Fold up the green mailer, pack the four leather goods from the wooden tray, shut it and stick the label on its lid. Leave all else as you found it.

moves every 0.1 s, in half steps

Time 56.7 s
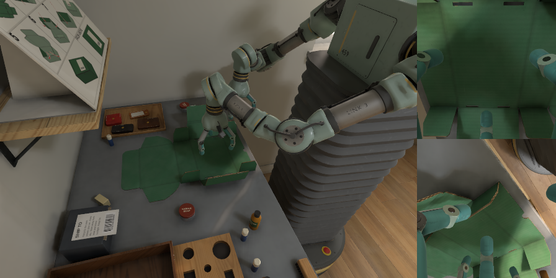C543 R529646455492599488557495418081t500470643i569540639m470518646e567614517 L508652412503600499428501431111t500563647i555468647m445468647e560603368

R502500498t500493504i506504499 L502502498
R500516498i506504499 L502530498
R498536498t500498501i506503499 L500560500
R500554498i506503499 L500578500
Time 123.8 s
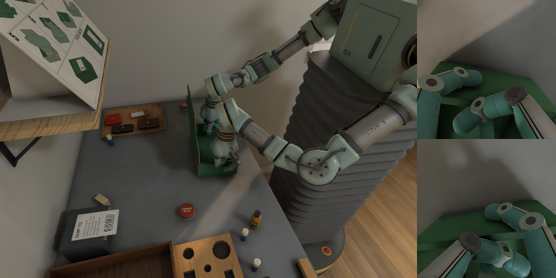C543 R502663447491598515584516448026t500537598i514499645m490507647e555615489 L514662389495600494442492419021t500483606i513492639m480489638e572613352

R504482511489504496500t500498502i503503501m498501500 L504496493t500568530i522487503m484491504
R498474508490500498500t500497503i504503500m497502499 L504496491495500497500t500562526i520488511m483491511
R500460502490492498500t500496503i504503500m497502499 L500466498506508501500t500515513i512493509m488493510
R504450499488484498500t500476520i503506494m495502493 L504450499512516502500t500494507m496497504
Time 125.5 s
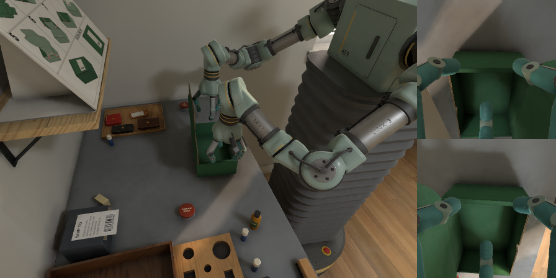C543 R502641449496600494595502468070t500457646i538522646m462521645e550605502 L514641388494600504424498435071t500543646i537478645m463478645e568604341

R504496501
R506496501
hold
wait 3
Lt500506502i505497502m495498502
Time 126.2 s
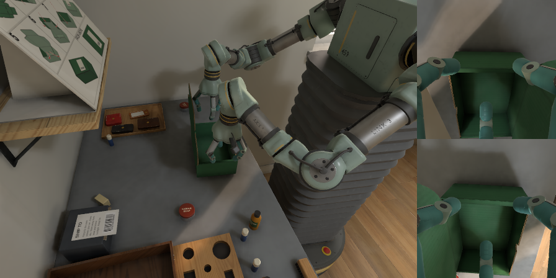C543 R502641449496600494595502468070t500457646i538522646m462521645e550605502 L514641388494600504424498435071t500543646i537478645m463478645e568604341

Lt500518504i516491504m484492504
Lt500529503i524486503m476486503
Lt500531499i526485500m474485500
Lt500519498i519489498m481489498
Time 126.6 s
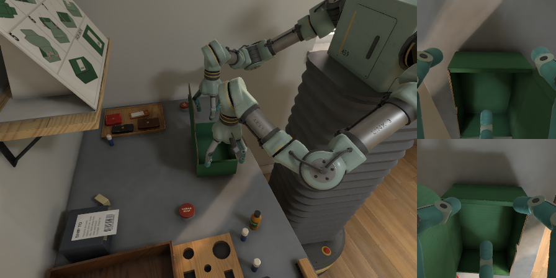C543 R502641449496600494595502468070t500457646i538522646m462521645e550605502 L514641388494600504424498435125t500572649i560465649m440465649e568604341

R502496498 Lt500511497
hold
Lm498499499
Lt500501500
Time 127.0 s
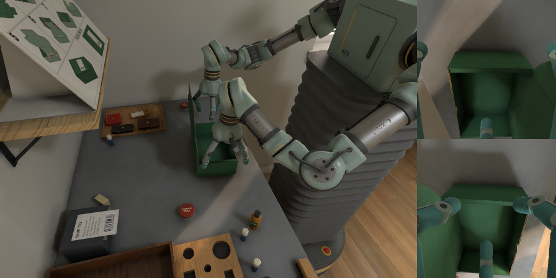C543 R502641449496600494595502468070t500457646i538522646m462521645e550605502 L514641388494600504424498435142t500582646i570459647m430459647e568604341

Rt500494502i504503502m496503502 Lt500499500
Rt500482504i515509503m485509504 Lt500499500
Rt500471503i525515502m474515503
Rt500469499i527515499m473516499
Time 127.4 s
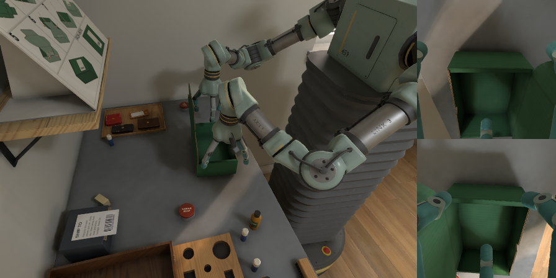C543 R502641449496600494595502468093t500445649i547527649m453527649e550605502 L514641388494600504424498435142t500582646i570459647m429459647e568604341

Rt500480497i519511497m481511497
Rt500488497
Ri504502499
hold
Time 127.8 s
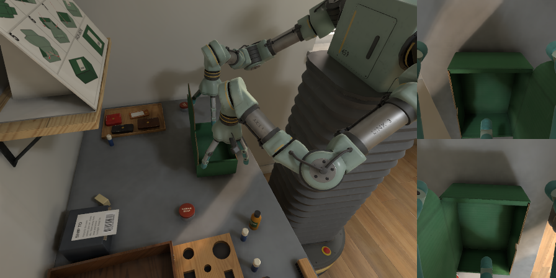C543 R502641449496600494595502468142t500419647i570540647m430540647e550605502 L514641388494600504424498435142t500582646i570459647m429459647e568604341

Rt500501500
R504496499502496502500t500506500i496498500m503498500 L506494501t500495500i497502499m504502500
R511494486503480513500t500513500i489494500m510494500 L524478503t500487500i490506499m511506500
R518490473509462526500t500512500m510494500 L546460505t500488500m510506500
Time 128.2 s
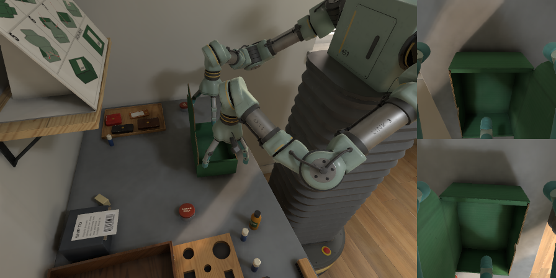C543 R503641448494600494596504471136t500424647i566538647m434538647e550606502 L515640388494600504424498435136t500576647i566462647m434462647e568604341

R524486462511448537500t500510500i491495500m509495500 L562446507t500490500i491506500m509505500
R527484461512442541500t500506500i491494500m509495500 L566442508t500494500i490506500m509505500
R526486465511448537500t500505500i490494500m509495500 L560450506t500495500i489506500m509506500
R520488472510458529500t500505500i491495500m509495500 L550460506t500496500i490506500m509506500
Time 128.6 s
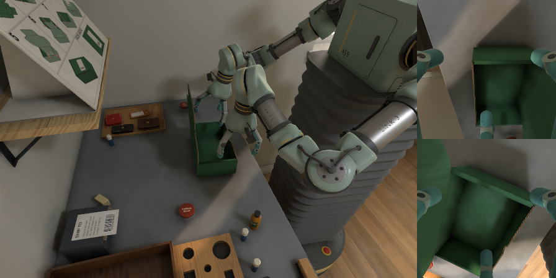C543 R506639442473596496596527503110t500435647i554531647m446531647e555611500 L525631389493600504424497435110t500565647i553469647m446469647e566596332

R512492482507474518500t500506500i496498500m508496500 L532474505t500494500i490506500m509506500
Rt500507500i496498500m503498500 Lt500493500i490506500m510505500
Rt500508500i497498500m503498500 Lt500492500i490506500m510505500
R502496500t500504500i489494499m510494499 Lt500491500i490506500m510505500
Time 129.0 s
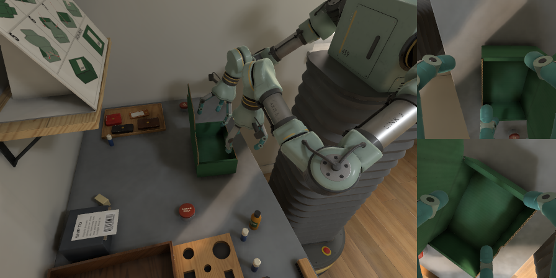C543 R507638440466594495593534515096t500443647i548528647m452528647e556613499 L529628390494600504424498434087t500557647i541476647m457475647e565593330

Rt500499500i498499500m501499500 Lt500491500i490506500m510506500
Rt500499500i499500500m501500500 Lt500492500i489506500m510506500
Rt500502500i504502500m496502500 Lt500489500i489506500m511506500
Lt500488500i495502500m510506500
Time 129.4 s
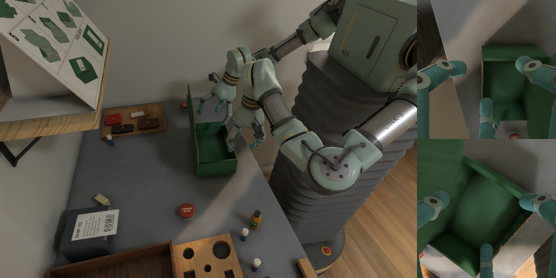C543 R507638440466594495593534515090t500444647i545526647m455526647e556613499 L529628390494600504424498435061t500545647i529483647m469482647e565593330

Lt500488500i495503500m505503500
Lt500488500m504502500
R502498502 Lt500496499i493504498m507504498 B500500501
Lt500488495i482510492m518510492 B500500502
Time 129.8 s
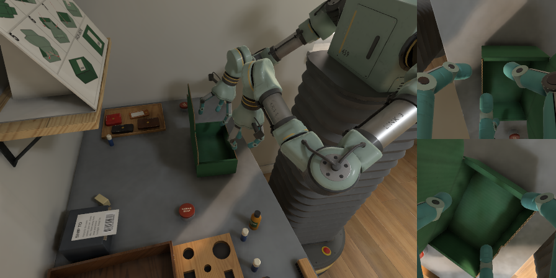C543 R507638440466594495593534515091t500446647i546527646m454526647e556613499 L529628390494600504424498435042t500531647i524486646m476486647e565593330

R503498507500502500500 Lt500497499i497502499m503502499 B499500503
R503496507 Lt500490498i492505497m508505497 B499499504
R504496509 Lt500502503i510494504m490495504 B499499505
R502496511500502502500 Lm492495503 B499499506
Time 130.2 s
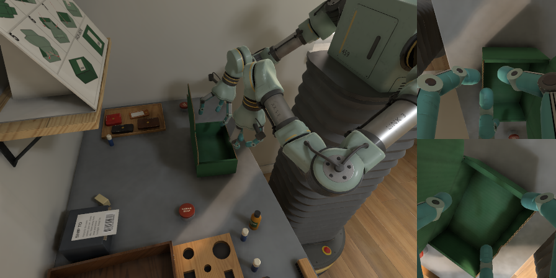C543 R507638440466594495593534515091t500446647i546527646m454526647e556613499 L529628389494600504425498434024t500524645i516491644m484491644e567593330

R501496515500504500500 B499500507
R501496515500506500500 Li504498501 B499499508
R502496517 B499499509
R502498517500504500500 B498499510
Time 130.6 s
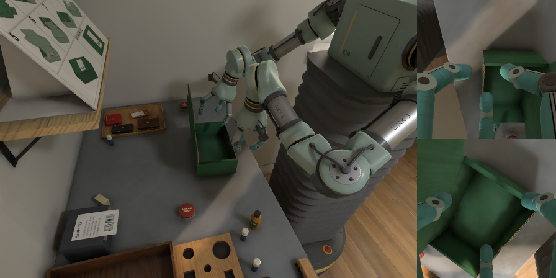C543 R507638440466594495593534514091t500446647i546527646m454526647e555613500 L531629387494600504427498432039t500528647i524486646m476486647e569593328

R503498521500504500500 B498499511
R503496521500506500500 B498499512
R502496525500506500500e508502510 B498499513
R499498525500508500500 B497498513
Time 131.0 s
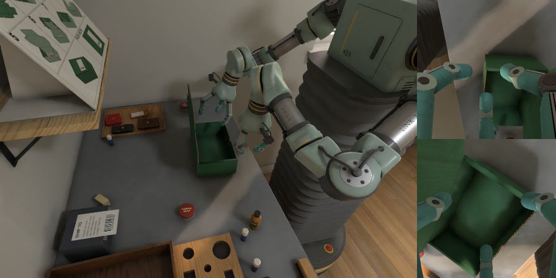C543 R507638439466594495593534515091t500446647i547527646m454526647e554613500 L533628384494600504429498430039t500528647i524486646m476486647e574593327

R501498527500508500500 B497498514
R502496530500508500500 B497498515
R501496532500508500500 B498498516
R500496532500508500500 B497498517
